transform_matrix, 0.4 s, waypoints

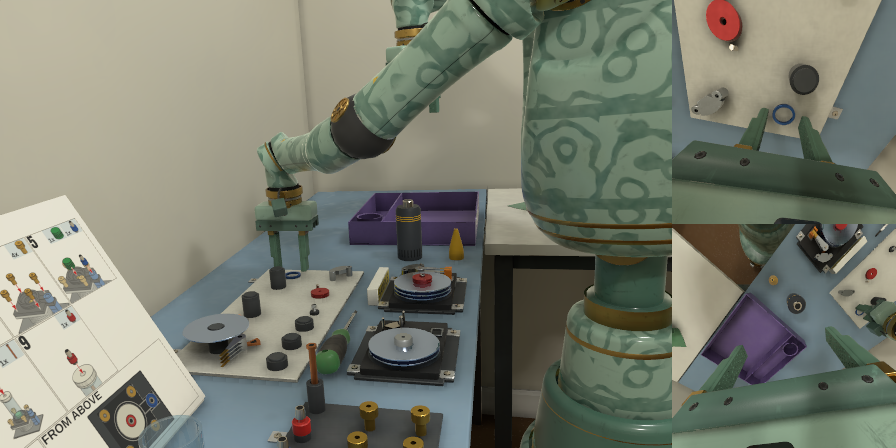R 434 -88 295, -1 2 -100, 15 99 2, 110. L 559 175 25, 0 0 -100, 90 43 0, 43. Base. Camera -216 918 380, 64 -73 -25, -76 -64 -7
right matrix: -0.989 0.149 -0.013 0.434 0.148 0.989 0.025 -0.088 0.016 0.023 -1.000 0.295; gripper: 0.110
left matrix: -0.429 0.903 -0.002 0.559 0.903 0.429 0.002 0.175 0.002 -0.001 -1.000 0.025; gripper: 0.043
base: 0.000 0.000 0.000

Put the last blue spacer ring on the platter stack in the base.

left matrix: -0.430 0.903 0.002 0.559 0.903 0.430 0.001 0.174 0.000 0.002 -1.000 0.011
